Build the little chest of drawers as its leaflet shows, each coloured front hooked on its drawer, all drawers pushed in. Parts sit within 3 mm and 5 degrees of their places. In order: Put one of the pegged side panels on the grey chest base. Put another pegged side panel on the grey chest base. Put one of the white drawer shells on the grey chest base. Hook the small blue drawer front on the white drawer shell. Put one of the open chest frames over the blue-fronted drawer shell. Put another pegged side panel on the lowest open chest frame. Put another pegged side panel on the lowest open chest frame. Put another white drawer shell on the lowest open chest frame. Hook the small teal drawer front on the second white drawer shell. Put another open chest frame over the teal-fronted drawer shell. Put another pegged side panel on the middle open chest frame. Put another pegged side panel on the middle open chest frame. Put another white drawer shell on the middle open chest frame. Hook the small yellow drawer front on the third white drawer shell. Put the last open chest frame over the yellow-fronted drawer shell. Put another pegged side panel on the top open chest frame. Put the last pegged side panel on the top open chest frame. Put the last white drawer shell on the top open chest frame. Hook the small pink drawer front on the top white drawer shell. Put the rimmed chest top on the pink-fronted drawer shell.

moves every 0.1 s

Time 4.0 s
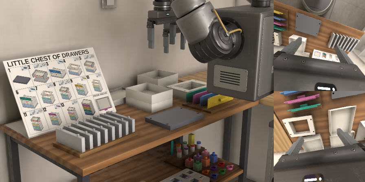C516 R542587712500600500432500426110e602507720 L523566627500600500433500426110e507469568

hold
R500498500 L500498500
R500492500e500492500 L500492500e500492500
R500484500e500484500 L500485500e500484500
R500477500e500477500 L501477500e500477500
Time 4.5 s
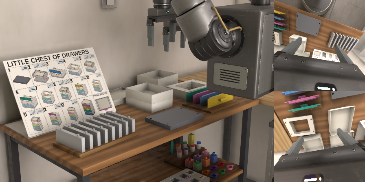C516 R542584712500600500432500426110e602504720 L523563627500600500433500426110e507466568

R500472499e500475499 L501472499e501475498
R500471499e500474499 L500471500e501475498
R500473500e500475499 L500473500e501476498
R500477500e500476500 L500476500e500477499
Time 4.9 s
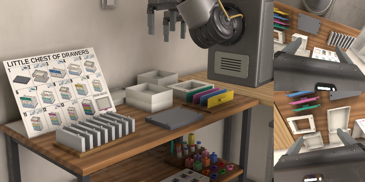C516 R542573712500600500432500426110e602494719 L523553627500600500432500426110e507457567

R500478500e500477500 L500478500e500477500
R501478500e500478500 L500478500e500477500
R501478500e500478501 L500479500e500478501
R500478500e500478501 L500478500e500478500
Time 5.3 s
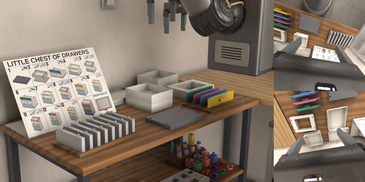C516 R542564712500600500432500426110e602485719 L523544627500600500432500426110e507448567

R500478500e500478500 L500478500e500478500
R500480500e500479501 L500480500e499478501
R500487500e499483502 L500486500e498482504
hold
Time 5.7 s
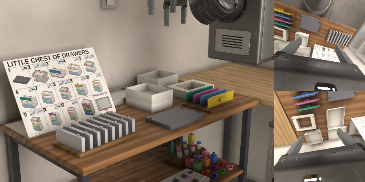C516 R542557712500600500432500426110e602477720 L523536627500600500433500426110e507440568

hold
hold
R500498500
hold
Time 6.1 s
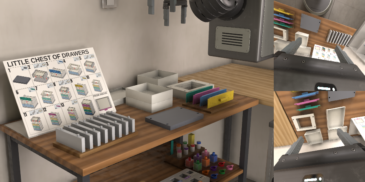C516 R542557713500600500432500426110e602477720 L523536627500600500432500426110e507439568

R501499499500500500460 L501500499500500500460
R504506498500496500460 L497508498500492500460
R510516496500490500460e508499503 L491519498500480500460
R518527494500482500460e512502507 L486530497500469500460
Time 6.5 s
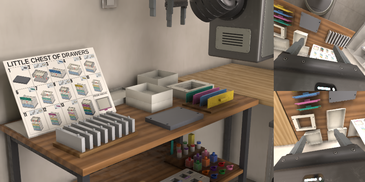C516 R544559712500600500437500423084e603477721 L522539626500600500441500419089e504441569

R524535492500477500460e515509512 L483536496500462500460
R528541491500473500460e514518516 L482538495500459500460
R530544490500472500460e513525517 L482539495500459500464
R532546489500470500471e513529518 L482539495500458500500e469532512
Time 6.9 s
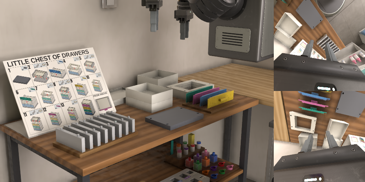C516 R554574709500600500466500406036e608483726 L515554625500600500490500400031e496448575

R531546489499470500500 L482540495500458500500e468535511
R531545489500470500500 L481539496501458500500e465540509
R530545489500471500500 L481539495500459501500e469539508
R531546489500471500500 L482539495500458501500e470542506
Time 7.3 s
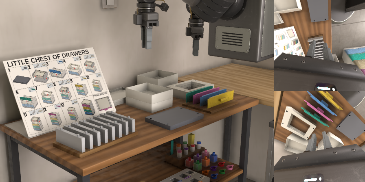C516 R566593704500600500507500400021e612494732 L507569623500600500545500411024e483463578

R531545489500471500500 L483540495500458501500e472543504
R531545490500470500500 L483539496500459500500e476540502
R531545489500470500500 L482540495500459500500e476543499
R529543490500472500500e510540508 L481539495500458500500e478544497
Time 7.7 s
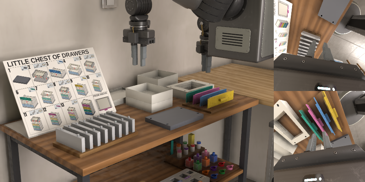C516 R578611700500600500545500411021e615507735 L501585621500600500586499449024e473480579

R526539491500475500500e513543507 L482539495500458501500
R521533493500481500500e515541505 L482539495500458501500e491521500
R515527495500487500500e511532503 L483540495501459501500e484545492
R508516497500493500500e506519501 L482539496501459501500e482551487
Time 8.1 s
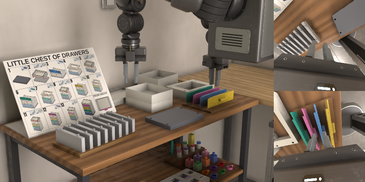C516 R587624698500600500568500426021e620522737 L494601619500600500600500503024e467494578

R503507499 L481539494500458500500
R499501499 L480540494500458500500
R500500500500500500500 L482539495500460500500
L487535497500467500500
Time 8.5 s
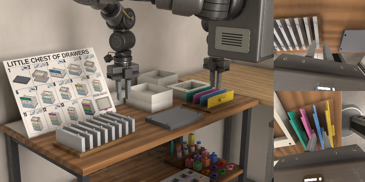C516 R587626697500600500570500428021e620524737 L486616617501600499583500555024e462511574

L491529498501475501500
R500499500 L494519498501486501500
L497508498500494500500
L499501500500499500500
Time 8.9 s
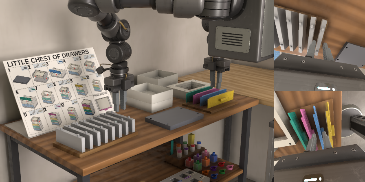C516 R587626697500600500570500428021e620524737 L483625616500600500568500574024e461519572

R500500500
hold
hold
L501507500
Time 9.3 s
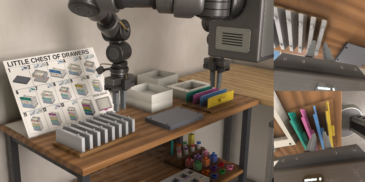C516 R587626697500600500570500428021e620524737 L484625616500600500568500574024e461518573

L501514500
L501521500
L500521500
L500519500
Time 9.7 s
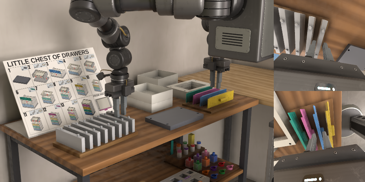C516 R587626697500600500570500428021e620524737 L484631616500600500568500573024e462524574

L500514500
L500507500
hold
hold
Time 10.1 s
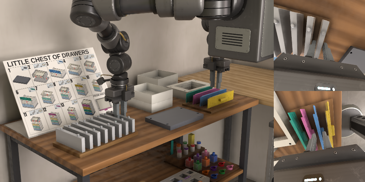C516 R587626697500600500570500428021e620524737 L484635616500600500568500573024e462527574

L500500500500500500476
hold
hold
hold
hold
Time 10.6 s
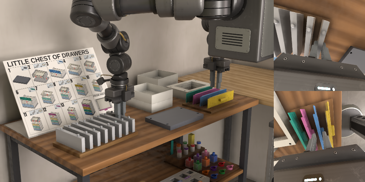C516 R587626697500600500570500428021e620524737 L484635616500600500568500573013e462527574

hold
L501498500
L504488502
L509479505
L523478515
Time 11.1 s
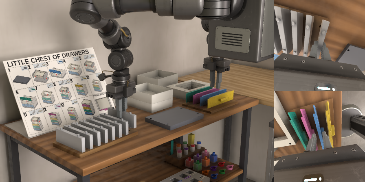C516 R587626697500600500570500428021e620524737 L486630618500600500568500573013e462524575

L537485523500501500500
L547492529
L550496531
L551498532500501500500
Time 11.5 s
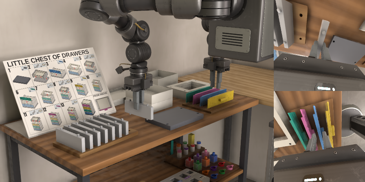C516 R587626697500600500570500428021e620524737 L504627629500600500569500573013e467524589

L550499532e530505550
L550499532500502500500e532503548
L551500532e535504546
L552500532e538505544
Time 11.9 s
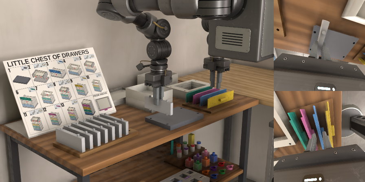C516 R587626697500600500570500428021e620524737 L523627642500600500570500571013e480526609

L551499532500501500500
L550500531
L550500531501501500500
L547502529501501500500
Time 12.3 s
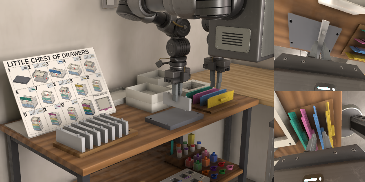C516 R587626697500600500570500428021e620524737 L543627654500600500571500570013e496528624

L542504527
L532508520
L522510514
L512508507
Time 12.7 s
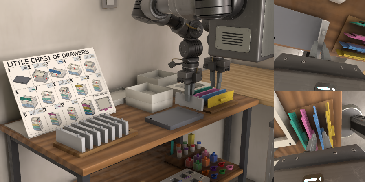C516 R587626697500600500570500428021e620524737 L554630662500600500571500570013e509532632

hold
L500500500
hold
hold
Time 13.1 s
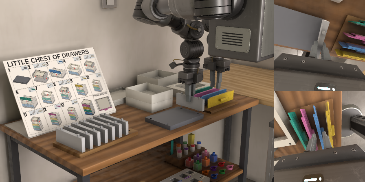C516 R587626697500600500570500428021e620524737 L555630662500600500571500570013e510533633

L499502500500502500500
L499504499500503500500
L499506499
L500506500
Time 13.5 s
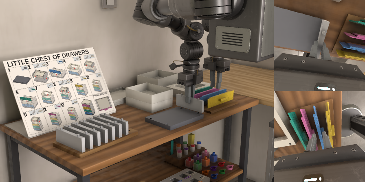C516 R587626697500600500570500428021e620524737 L554632662500600500573500568013e510533633

L500507500
L500506500
hold
L500501500
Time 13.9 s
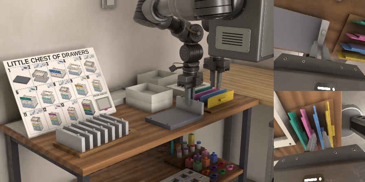C516 R587626697500600500570500428021e620524737 L554634662500600500573500568013e511535632

hold
L500500500500500500500
hold
hold
L500500499500500500511
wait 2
L500500500
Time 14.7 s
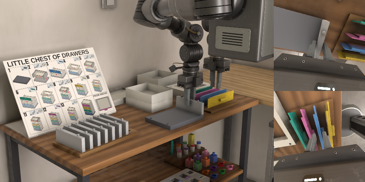C516 R587626697500600500570500428021e620524737 L554634662500600500573500568024e511535632

hold
hold
L500493500
L500481500
L493471495e489476498
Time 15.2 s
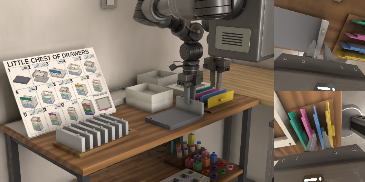C516 R587626697500600500570500428021e620524737 L554631662500600500573500568024e510533632

L482468488e477472491
L468475479500499500500e465477482
L458487472e458488474
L451497467500498500500e455493468
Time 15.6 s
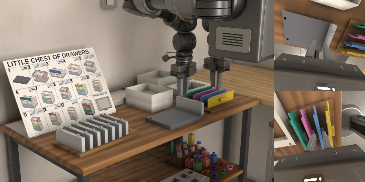C516 R587626697500600500570500428021e620524737 L544622655500600500573500569024e499524626

L449501466
L450501466499498500500
L450501466
L450501466500499500500
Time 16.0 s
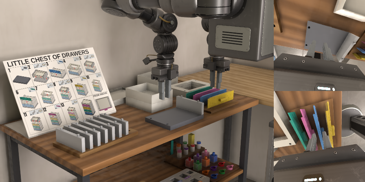C516 R587626697500600500570500428021e620524737 L525622642500600500571500570024e482523611

L450501466500499500500
L450500467500498500500
L450501467e471491451
L449501466
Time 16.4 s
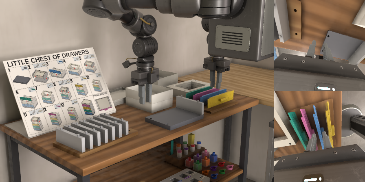C516 R587626697500600500570500428021e620524737 L505622629500600500570500572024e468521592

L450501466500499500500
L451500468500498500500
L455502470
L461503474
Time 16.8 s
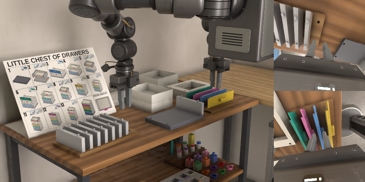C516 R587626697500600500570500428021e620524737 L486623616501600500569499573024e461519571

L471506480500499501500
L482506488
L492504495
hold
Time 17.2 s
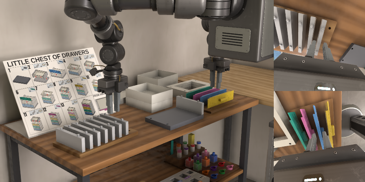C516 R587626697500600500570500428021e620524737 L478625610500600500568500573024e459520563

L501500500
hold
L500501500
L500507500
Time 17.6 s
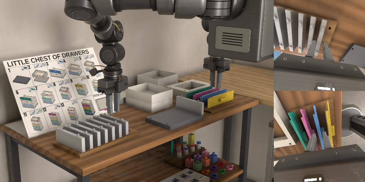C516 R587626697500600500570500428021e620524737 L478625610500600500568500573024e459520563

L500514500
L501520500
L500521501e502513507
L500519500e502510507
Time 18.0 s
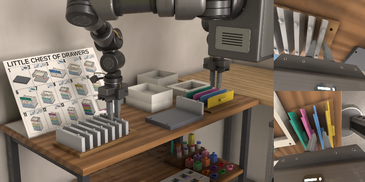C516 R587626697500600500570500428021e620524737 L478633610500600500568500573024e460525565

L500513500500500500500e501507503
L501507499
hold
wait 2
L499500500500500500476
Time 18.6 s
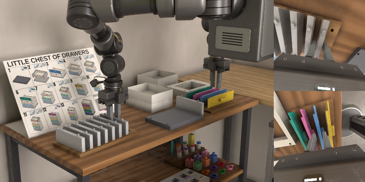C516 R587626697500600500570500428021e620524737 L478635610500600500568500573024e460527566

hold
L500500500
hold
hold
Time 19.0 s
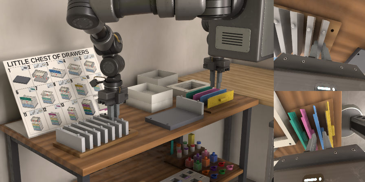C516 R587626697500600500570500428021e620524737 L478635610500600500568500573013e460527566

hold
L502494501
L504483502
L515478507
L531482514500501500500
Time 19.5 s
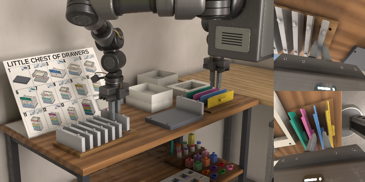C516 R587626697500600500570500428021e620524737 L480630611500600500568500573013e460524566

L545490521500502500500
L550496524e513501545
L553499525500502499500
L553499525500502499500
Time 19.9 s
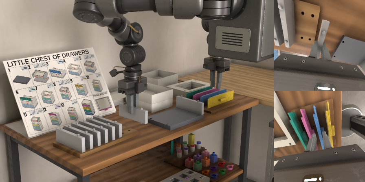C516 R587626697500600500570500428021e620524737 L498628620500600500570500572013e464524582

L551499523500502500500
L547501521500502500500
L539505518
L528508514
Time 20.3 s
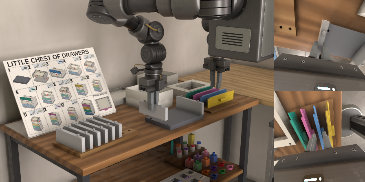C516 R587626697500600500570500428021e620524737 L517628629500600500571500570013e473528599

L517508508
L508505503
hold
hold
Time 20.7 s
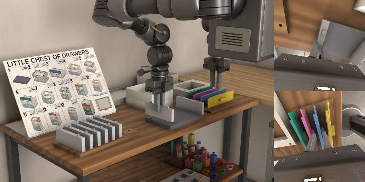C516 R587626697500600500570500428021e620524737 L521631631500600500571500570013e476531603

hold
L500502499500502500500
L500505499500503500500
L500507499
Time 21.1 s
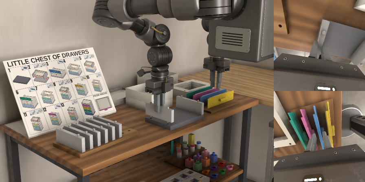C516 R587626697500600500570500428021e620524737 L521631631500600500573500569013e476531603

L500507499
L500507499
L500506500
hold
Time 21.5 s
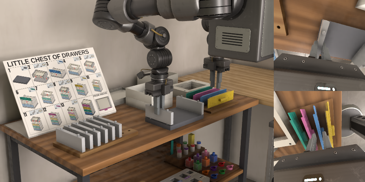C516 R587626697500600500570500428021e620524737 L521634631500600500573500568013e476533603

hold
hold
L500502499
L500503499
L500504499
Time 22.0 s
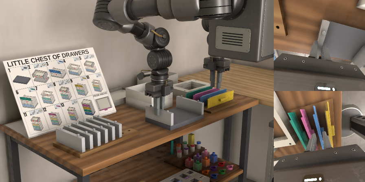C516 R587626697500600500570500428021e620524737 L521634631500600500573500568013e476534603

hold
hold
L500504499500500500511
hold
hold
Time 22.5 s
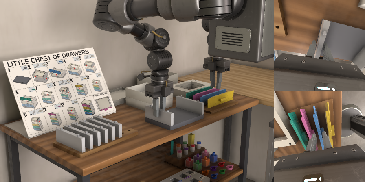C516 R587626697500600500570500428021e620524737 L521635630500600500573500568024e477534603

hold
L501493500
L501483500e498483502
L498472505
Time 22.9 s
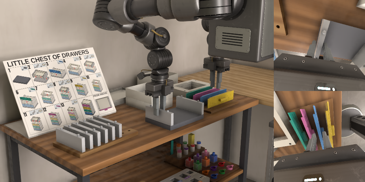C516 R587626697500600500570500428021e620524737 L521633630500600500573500568024e476532603

L495465512
L491468524499500500497
L485480536
L481491547
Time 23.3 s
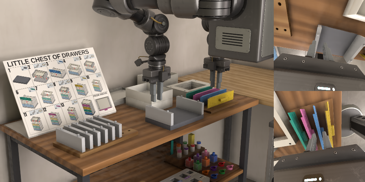C516 R587626697500600500570500428021e620524737 L518621639500600500573500568021e477522606

L479497551
L479497552
L479497551501499500500
L480497551e523496524
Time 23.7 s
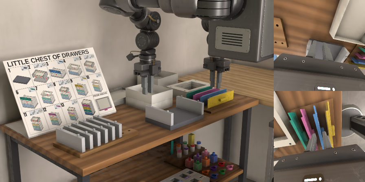C516 R587626697500600500570500428021e620524737 L509620659501600499573500568021e483521613

L480498551
L481498549
L482499545
L485501536
